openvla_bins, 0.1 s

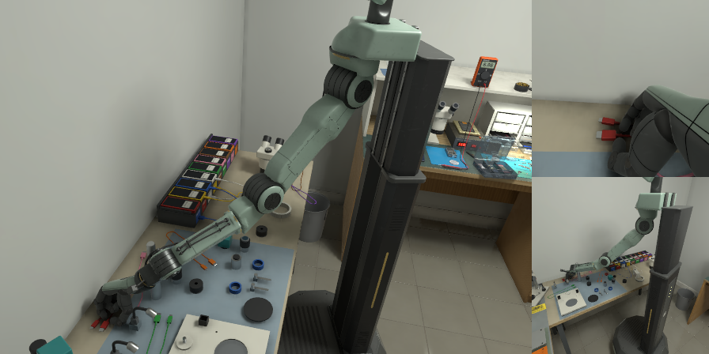R -456 420 1162, -29 95 12, -86 -31 41, 5, tips 22 39 128, 24 73 131, 8 52 90, -13 48 80. Base. Camera 1745, 6 -85 -52

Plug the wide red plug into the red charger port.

128 128 128 128 128 128 0 128 128 128 128 128 128 128 128 128 128 128 128 128 128 128
